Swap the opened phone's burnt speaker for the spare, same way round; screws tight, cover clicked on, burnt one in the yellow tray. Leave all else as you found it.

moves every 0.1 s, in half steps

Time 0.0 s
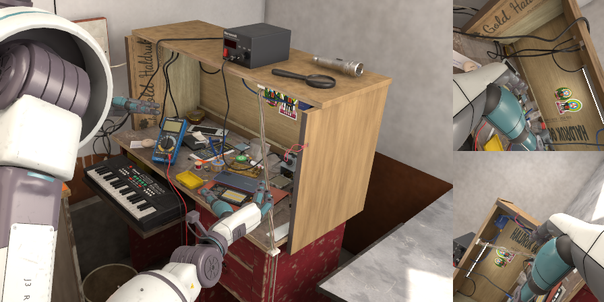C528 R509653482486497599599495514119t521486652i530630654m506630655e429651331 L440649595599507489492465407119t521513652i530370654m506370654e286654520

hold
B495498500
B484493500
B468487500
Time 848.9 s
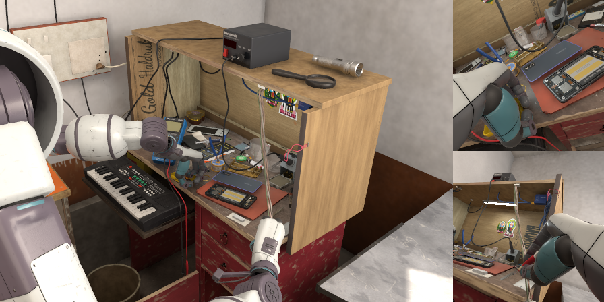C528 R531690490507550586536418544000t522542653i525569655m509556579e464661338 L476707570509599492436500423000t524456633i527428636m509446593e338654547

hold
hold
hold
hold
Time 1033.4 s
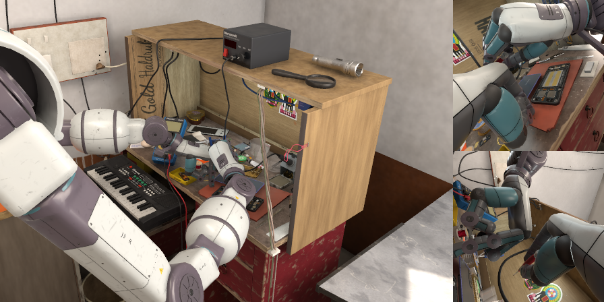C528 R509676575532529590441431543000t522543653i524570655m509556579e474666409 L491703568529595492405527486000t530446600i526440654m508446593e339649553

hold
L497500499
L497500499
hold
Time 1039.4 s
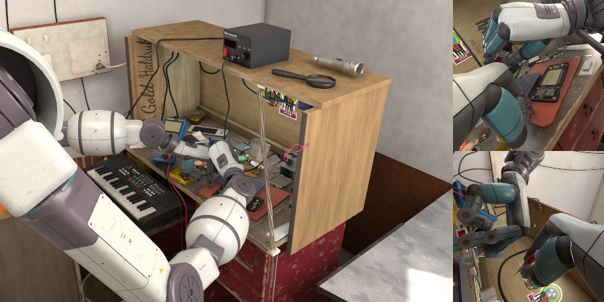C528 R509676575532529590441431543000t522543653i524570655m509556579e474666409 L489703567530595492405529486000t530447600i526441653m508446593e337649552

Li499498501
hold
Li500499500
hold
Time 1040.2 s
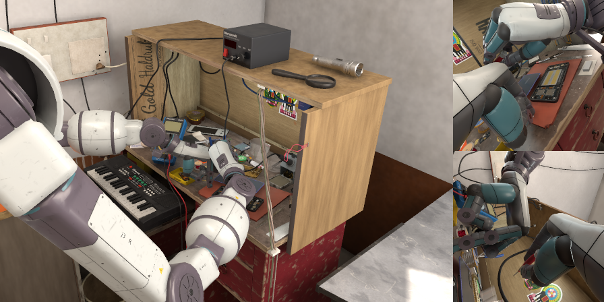C528 R509676575532529590441431543000t522543653i524570655m509556579e474666409 L489703567530595492405529486000t530446600i526441654m508446593e337649552

Li500499500
L498500501501500497500
hold
L497500499
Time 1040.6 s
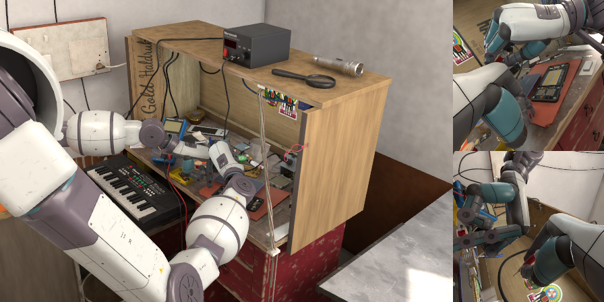C528 R509676575532529590441431543000t522543653i524570655m509556579e474666409 L489703567531595492406530486000t530446600i526441653m508446593e336649552

Li499498501
hold
Li500499500
hold
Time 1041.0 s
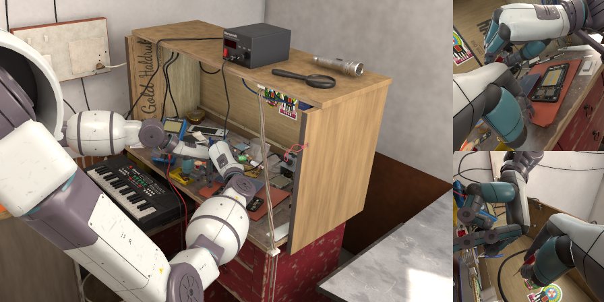C528 R509676575532529590441431543000t522543653i524570655m509556579e474666409 L489703567531595492406530486000t530446600i526441653m508446593e336650552

hold
hold
Li499498501
hold
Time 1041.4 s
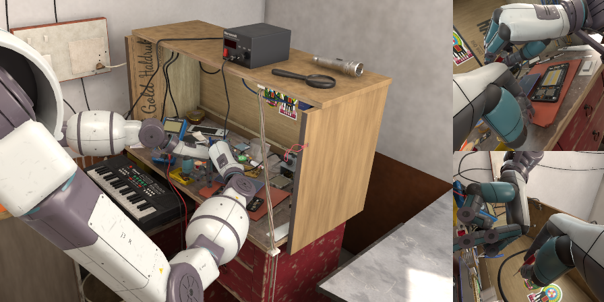C528 R509676575532529590441431543000t522543653i524570655m509556579e474666409 L489703567531595492406530486000t530446600i526441654m508446593e336650552

Li500499500
L500500500501500497500
hold
hold
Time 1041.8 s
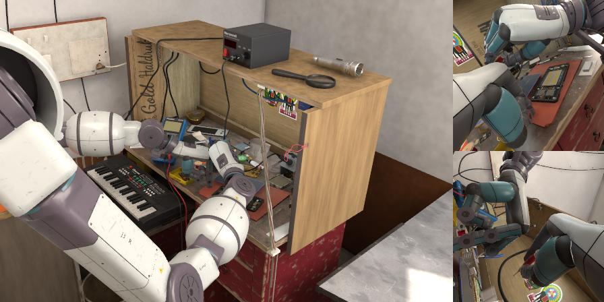C528 R509676575532529590441431543000t522543653i524570655m509556579e474666409 L489703567532594493406531486000t530446600i526441653m508446593e336650552

Li499498501
hold
Li500499500
hold
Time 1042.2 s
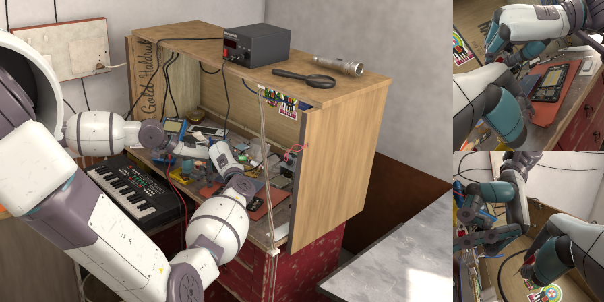C528 R509676575532529590441431543000t522543653i524570655m509556579e474666409 L489703567532594493406531486000t530446600i526441653m508446593e336650552

hold
hold
Li499498501
hold
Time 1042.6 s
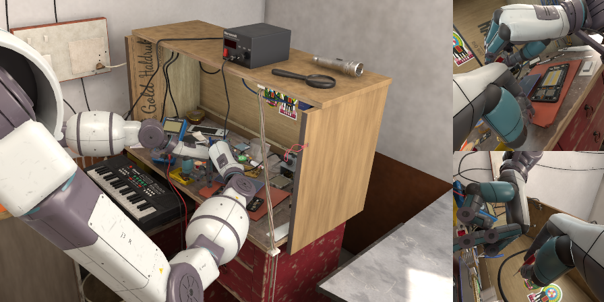C528 R509676575532529590441431543000t522543653i524570655m509556579e474666409 L489703567532594493406531486000t530446600i526441654m508446593e336650552

Li500499500
hold
hold
hold
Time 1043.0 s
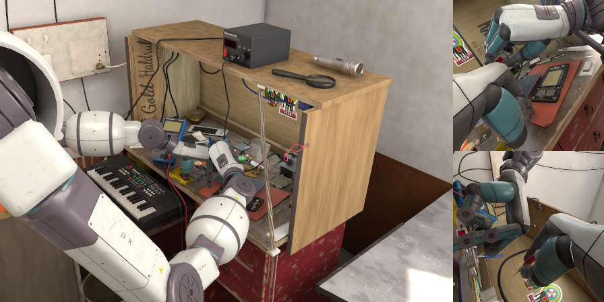C528 R509676575532529590441431543000t522543653i524570655m509556579e474666409 L489703567532594493406531486000t530446600i526441653m508446593e336650552

hold
hold
L497500499
hold
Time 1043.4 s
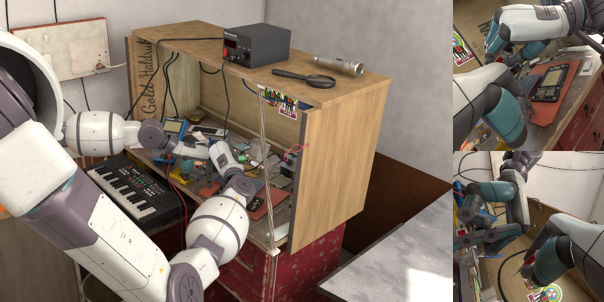C528 R509676575532529590441431543000t522543653i524570655m509556579e474666409 L489703567532594493406531486000t530447600i526441653m508446593e335650552

Li499498501
hold
Li500499500
hold
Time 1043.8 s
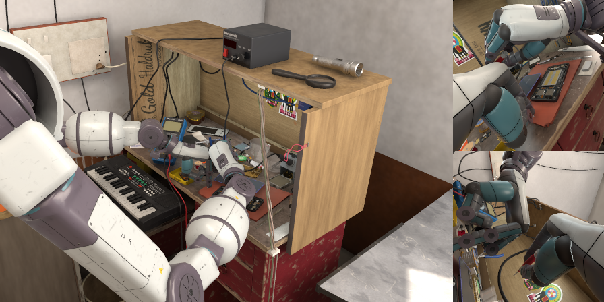C528 R509676575532529590441431543000t522543653i524570655m509556579e474666409 L489703567532594493406531486000t530446600i526440654m508446593e335650552

hold
hold
hold
hold
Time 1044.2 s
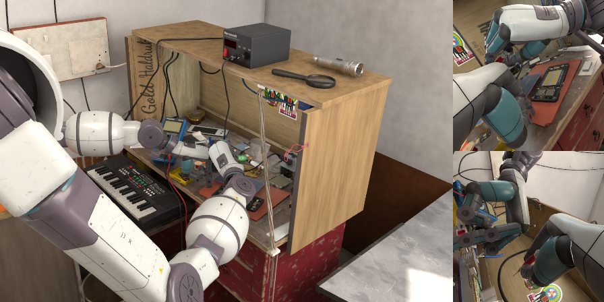C528 R509676575532529590441431543000t522543653i524570655m509556579e474666409 L489703567532594493406531486000t530447600i526441653m508446593e335650552

hold
L498500501
hold
hold
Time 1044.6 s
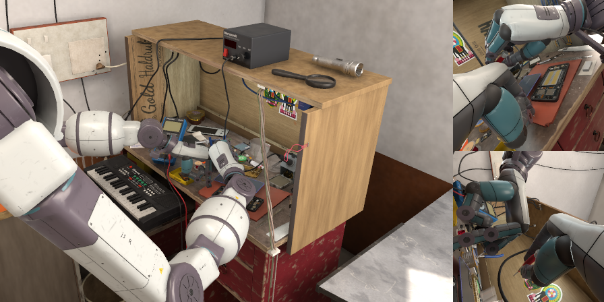C528 R509676575532529590441431543000t522543653i524570655m509556579e474666409 L489703567532594493406531486000t530447600i526441653m508446593e335649552

Li499498501
hold
hold
Li500499500
